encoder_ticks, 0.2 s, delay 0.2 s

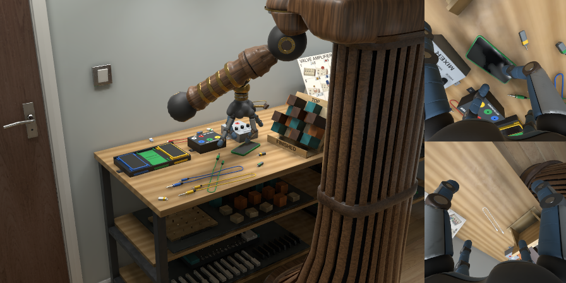R joints 100 83 -88 134 86 -96 -57, 411 -497 283, 0 0 -100, 0 100 0, 195, tips 0 -110 179, 109 0 179, 0 109 179, -109 0 179. L joints 47 56 -102 117 55 -95 87, 520 92 61, 0 -1 -100, -97 -25 0, 49, tips 0 34 179, 146 0 158, 0 -35 179, -144 0 160. Torso joints 405. Base. Camera -1158 1356 938, 77 -51 -39, -55 -83 -1
3190,2987,1041,3570,3022,953,1400,195,0,-110,179,109,0,179,0,109,179,-109,0,179,2579,2687,887,3384,2672,963,3038,49,0,34,179,146,0,158,0,-35,179,-144,0,160,405,0,0,2048

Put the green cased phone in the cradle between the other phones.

3190,2987,1041,3570,3022,953,1401,195,0,-110,179,109,0,179,0,109,179,-109,0,179,2568,2675,891,3382,2664,954,3071,80,0,49,179,146,0,157,0,-50,179,-147,0,157,405,0,0,2048
